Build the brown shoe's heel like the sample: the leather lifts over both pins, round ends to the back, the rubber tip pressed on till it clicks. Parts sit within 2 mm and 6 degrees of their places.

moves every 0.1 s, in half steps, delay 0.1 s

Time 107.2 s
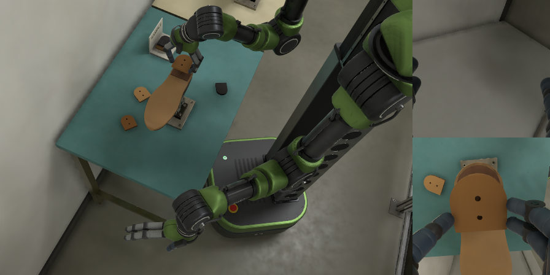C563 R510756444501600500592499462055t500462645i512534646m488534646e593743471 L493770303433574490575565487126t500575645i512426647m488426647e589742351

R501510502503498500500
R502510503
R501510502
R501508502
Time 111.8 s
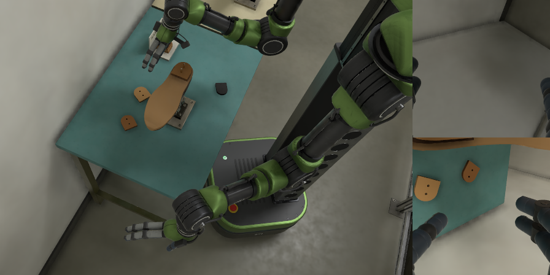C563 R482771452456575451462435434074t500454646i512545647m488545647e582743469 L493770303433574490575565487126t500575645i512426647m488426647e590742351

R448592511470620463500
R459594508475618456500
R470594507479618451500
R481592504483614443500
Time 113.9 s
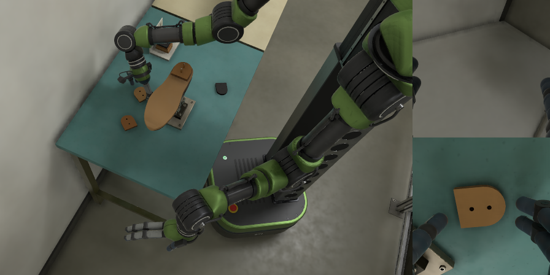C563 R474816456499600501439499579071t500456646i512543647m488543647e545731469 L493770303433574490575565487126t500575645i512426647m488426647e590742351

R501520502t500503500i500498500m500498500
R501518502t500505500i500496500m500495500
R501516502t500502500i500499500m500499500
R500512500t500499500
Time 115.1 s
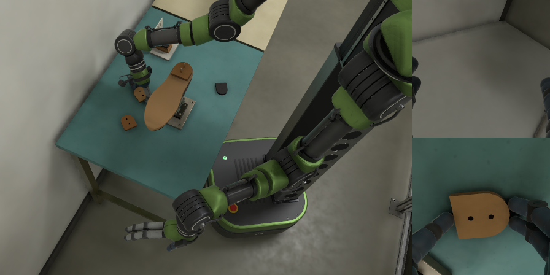C563 R473820455499600501439499579056t500462645i512535647m488536647e542730469 L493770303433574490575565487126t500575645i512426647m488426647e590742351

Ri500495500m500495500
Rt500500501i500500499m500499500
Rt500503500i500498500m500498500
Rt500506499i500497499m500497499
Ri500496500
hold
R504504502t500505500m500496500
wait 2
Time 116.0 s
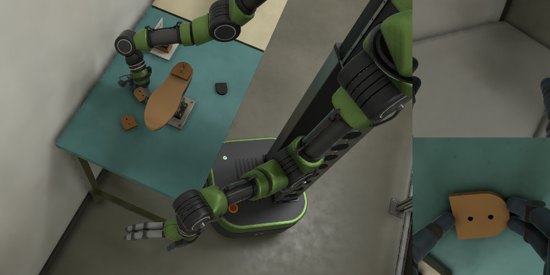C563 R473820455499600501439499579055t500463645i512534647m488535647e542730469 L493770303433574490575565487126t500575645i512426647m488426647e590742351

R504496502
R504486502
R504464502501502502500
R503438500501506502500
R506410501501518502500
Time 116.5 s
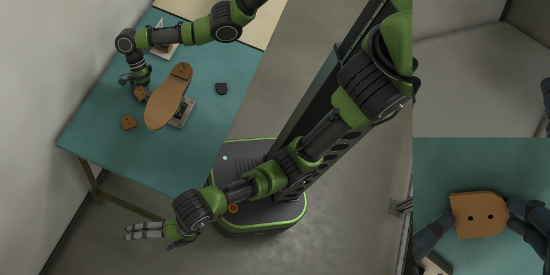C563 R473816456499600501440498580055t500463645i512535647m488535647e546732469 L493770303433574490575565487126t500575645i512426647m488426647e590742351

R511390502501530502500
R516374501500544503500
R522364499498554504500
R529356498498560504500
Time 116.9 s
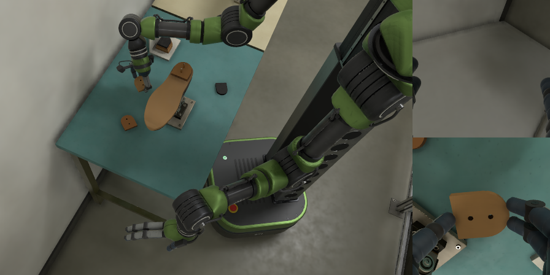C563 R475796456497600502459497591055t500463645i512535647m488535647e556737470 L493770303433574490575565487126t500575645i512426647m488426647e590742351

R539350498495564504500
R549350496494566502500
R564352492494566502500
R581364485494562499500
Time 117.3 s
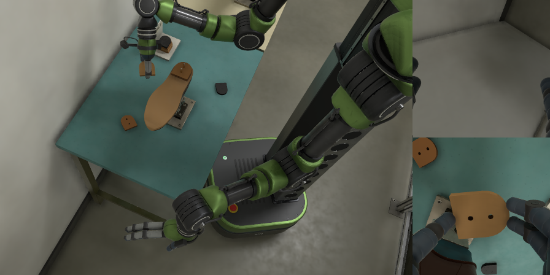C563 R482771455496600501495499600055t500463645i512535647m488535647e567740470 L493770303433574490575565487126t500575645i512426647m488426647e590742351

R599378479495558496500
R612404473497552492500
R616432471498548491500
R604470472501538492500
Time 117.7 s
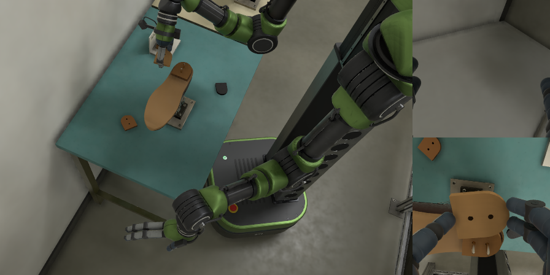C563 R500754451498600500526501597055t500463645i512535647m488535647e579743469 L493770303433574490575565487126t500575645i512426647m488426647e590742351

R583502478501530494500
R555524484502518496500
R530530493
R513522498
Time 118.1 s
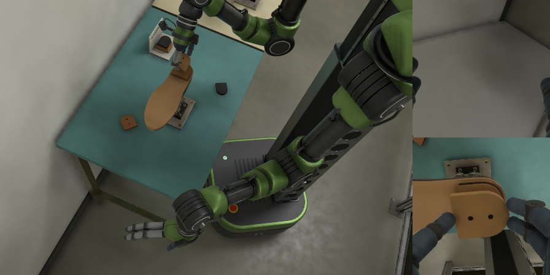C563 R511755448500600501539499592055t500463645i512535647m488535647e591743470 L493770303433574490575565487126t500575645i512426647m488426647e589742351

hold
hold
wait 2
R502500499
R500500497498502501500
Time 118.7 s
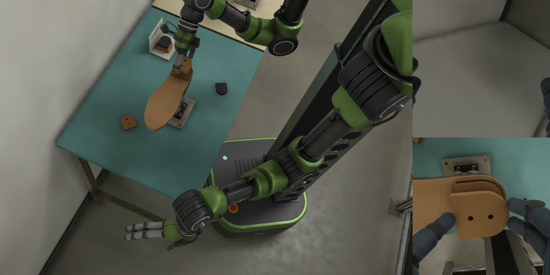C563 R511757448501600501539499592055t500463645i512535647m488535647e593743470 L493770303433574490575565487126t500575645i512426647m488426647e589742351

R500502497497502502500
R500506500
R501508502
R501508502
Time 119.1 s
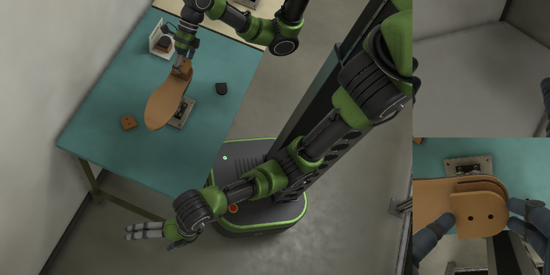C563 R511758447500600500539500592055t500463645i512535647m488535647e594743470 L493770303433574490575565487126t500575645i512426647m488426647e589742351

R503508500
R503510500
R503512500
R501514502
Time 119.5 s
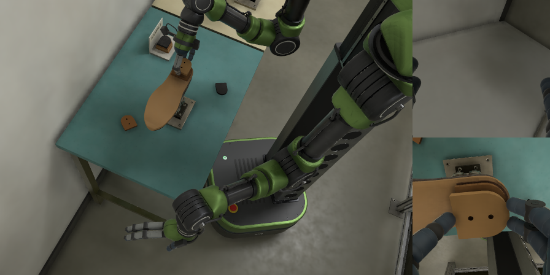C563 R511760447500600500539500592055t500463645i512535647m488535647e595743470 L493770303433574490575565487126t500575645i512426647m488426647e589742351

R501514502
R501514502
R503512500
R503512500
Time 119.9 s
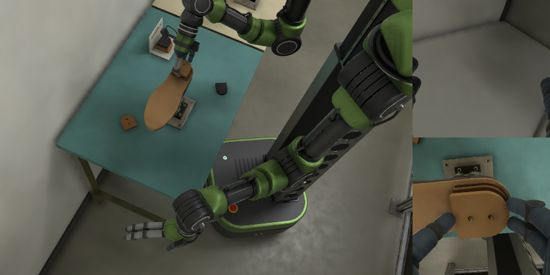C563 R511762447500600500539500592055t500463645i512535647m488535647e596743470 L493770303433574490575565487126t500575645i512426647m488426647e589742351

R503510500
R501508502
R501504502
hold
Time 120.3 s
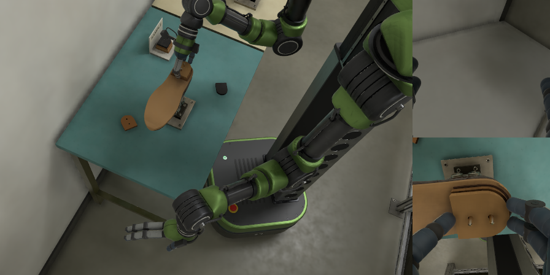C563 R511764447500600500539500592056t500462645i512535647m488536647e597743470 L493770303433574490575565487126t500575645i512426647m488426647e589742351

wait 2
Rt500502500i500498500m500498500
Rt500501500i500499500m500499500
Rt500498500i500502500m500502500
Rt500497500i500503500m500503500
Ri500503500m500503500
R503500500
R503494500t500495500i500507500m500506500
R503486500i500506500
R498470501500498500500
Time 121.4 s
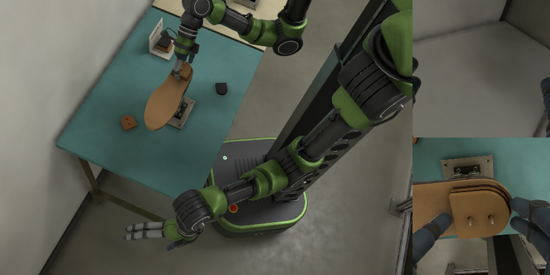C563 R511763447500600500539500592067t500457645i512542647m488542647e596743470 L493770303433574490575565487126t500575645i512426647m488426647e589742351

R491452504499496498500
R474448509499490498500
R452454513498484497500
R430480510499476496500
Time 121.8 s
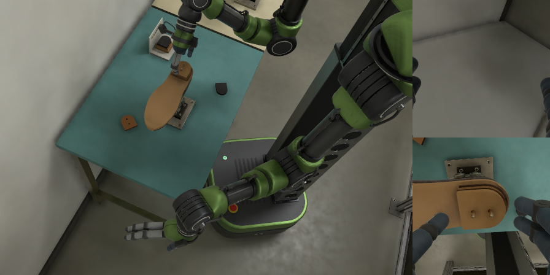C563 R507756448500600499535501594070t500456645i512543647m488543647e588743469 L493770303433574490575565487126t500575645i512426647m488426647e589742351

R410510503498470497500
R398544491499464498500
R394570482497460500500
R400588470497456500500
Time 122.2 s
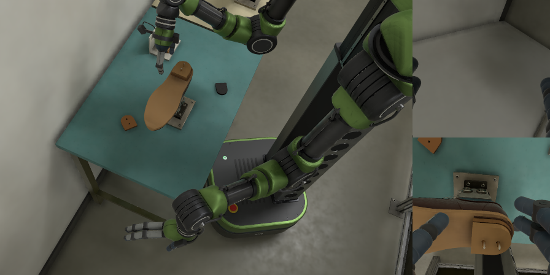C563 R491761447503600499516501599070t500456645i512543647m488543647e571741469 L493770303433574490575565487126t500575645i512426647m488426647e589742351

R407600462496456501500
R418608454496456501500
R430610450496458501500
R441610447496458501500
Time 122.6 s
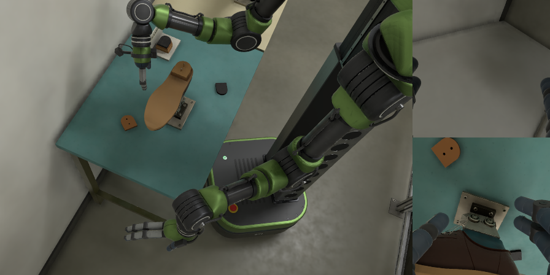C563 R476778440504600497491503600070t500456645i512543647m488543647e557737467 L493770303433574490575565487126t500575645i512426647m488426647e590742351

R449608445495458504500
R455602443498460504500
R463594443500462507500
R471580444503466508500
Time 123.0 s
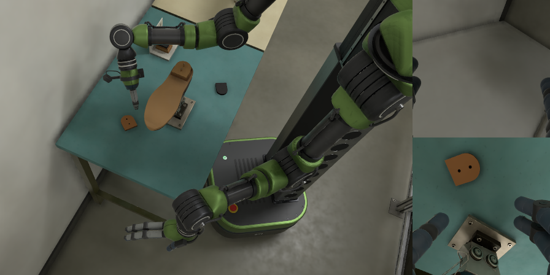C563 R467796431504600497468504595070t500456645i512543647m488543647e545731462 L493770303433574490575565487126t500575645i512426647m488426647e590742351

R480566453506470508500
R488548464505478506500
R494532475505484506500
R498518487502490503500
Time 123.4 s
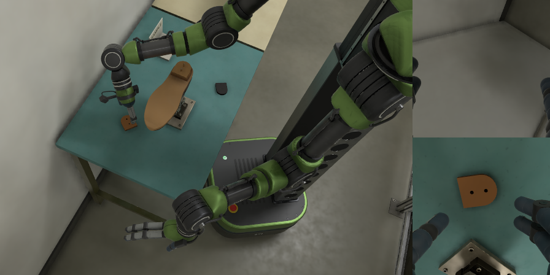C563 R464806424501600500454500589070t500456645i512543647m488543647e537725458 L493770303433574490575565487126t500575645i512426647m488426647e590742351

R500508493
hold
hold
hold
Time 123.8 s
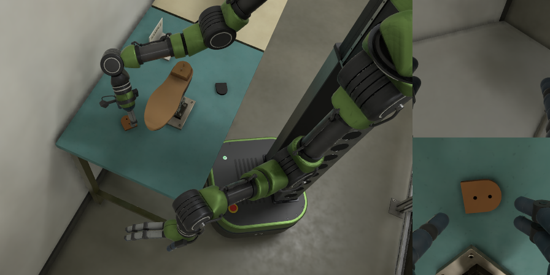C563 R464807423500600501452499588070t500456645i512543647m488543647e536724457 L493770303433574490575565487126t500575645i512426647m488426647e590742351

hold
R501508502e500510500 L501508502e497510500
R501524502e500524500 L501524502e497526500
R501538502e500540500 L501540502e497540500
R501540502e499542498 L503542500e497542500
R501530502e499532498 L503530500e497532500
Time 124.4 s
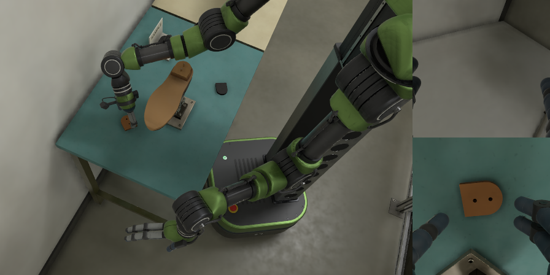C563 R464811423500600501452499588070t500456645i512543647m488543647e536730457 L493774303433574490575565487126t500575645i512426647m488426647e590747351

Re499514498
R503504500
hold
hold
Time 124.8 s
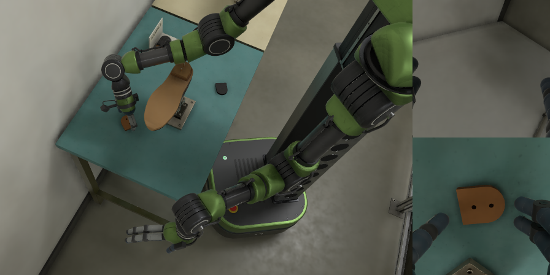C563 R464814423500600501452499588070t500456645i512543647m488543647e536732457 L493777303433574490575565487126t500575645i512426647m488426647e590749351

hold
hold
R501506502500500503500
R500512503t500504500i500496500m500496500
R501518502t500503500i500498500m500498500 L501498502
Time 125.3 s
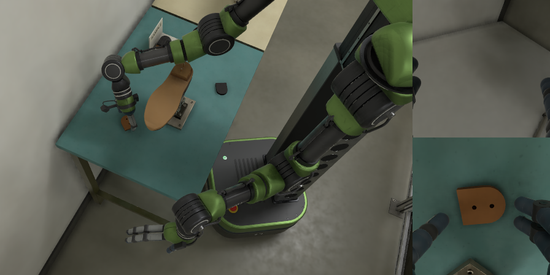C563 R464815423500600501452499588069t500456645i512543647m488543647e536732457 L493777303433574490575565487126t500575645i512426647m488426647e590749351

R500520503t500503500i500497500m500497500
R501520502t500503500i500498500m500498500
R501518502t500505500i500496500m500496500
R503516500t500502500i500499500m500499500
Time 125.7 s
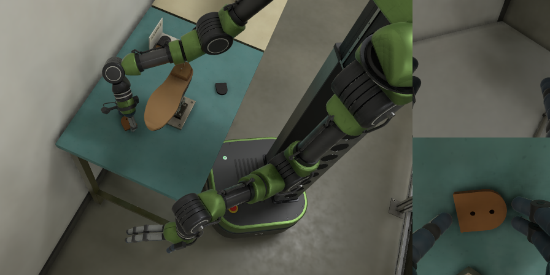C563 R463819423499600501452499588062t500461645i512540647m488540647e534730456 L493777303433574490575565487126t500575645i512426647m488426647e590749351

R503512500t500499500
R503508500
hold
R503504500501500502500t500497500
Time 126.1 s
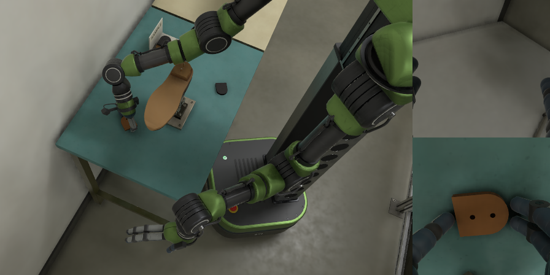C563 R464820423499600501452499588060t500462645i512539647m488539647e533729456 L493777303433574490574566487126t500575645i512426647m488426647e590749351

Rt500504500i500496500m500496500
Ri500495500m500495500
hold
Rt500505500i500495500m500495500
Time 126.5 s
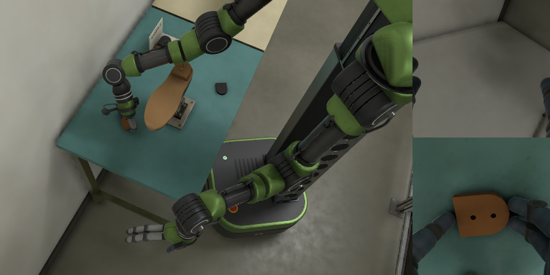C563 R464820423499600501452499588055t500463645i512535647m488536647e533730456 L493777303433574490575565487126t500575645i512426647m488426647e590749351

Ri500495500m500495500
Ri500495500m500495500
Rt500501500i500499500m500499500
Rt500504500i500497500m500498500
Rt500505499i500497499m500497499
Rt500506499
hold
R502504503
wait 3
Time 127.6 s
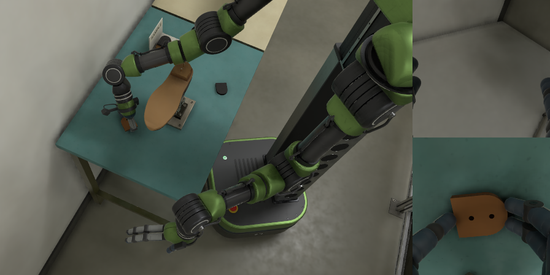C563 R463820423499600501452499588052t500464645i512533646m488533646e533730456 L493777303433574490575565487126t500575645i512426647m488426647e590749351

R502496503e494488499 L501492502e499492498
R502484503e496476498 L501480502e499480498
R502468503e496460498 L501464502e499464498
R501448502e499452498 L501448502e497452500
R504434502e503450500 L504434502e496446498
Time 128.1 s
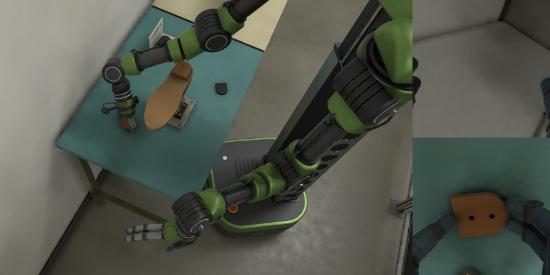C563 R463816423499600501452498588051t500465645i512533646m488533646e533725456 L493773303433574490575565487126t500575645i512426647m488426647e590745351

R504432502e503448500 L504432502e495444496
R504436502e500446500 L503438500e496444498
R503444500e494442499 L501444502e496444498
R501446502e494440499 L500446500e497446500
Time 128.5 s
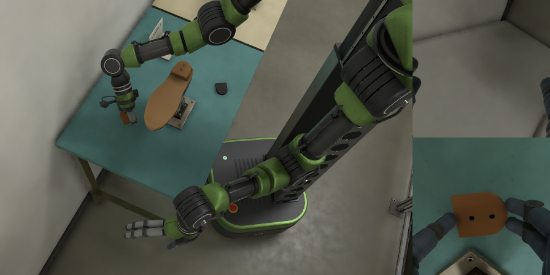C563 R464805423499600501452498588051t500465645i512533646m488533646e534717456 L493762303433574490575565487126t500575645i512426647m488426647e589735351

R501446502e494442499 L501446502e497446500
R501444502e494444499 L501446502e497446500
R503444500e494444499 L504446502e497446500
R503444500e494442499 L504444502e497446500
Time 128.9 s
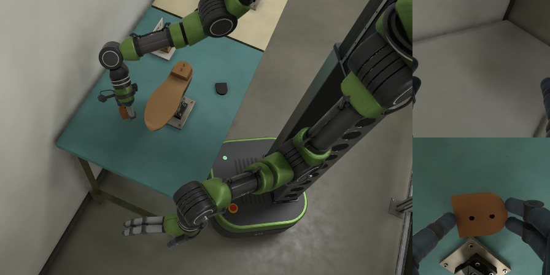C563 R463796423499600501452498588051t500465645i512533646m488533646e534708456 L493753303433574490575565487126t500575645i512426647m488426647e589726351

R504446502e494442499 L503446500e497446500
R504446502e494442499 L501446502e497446500
R504448502e494440499 L501448502e497446500
R503452500e489436498 L501452502e500446500
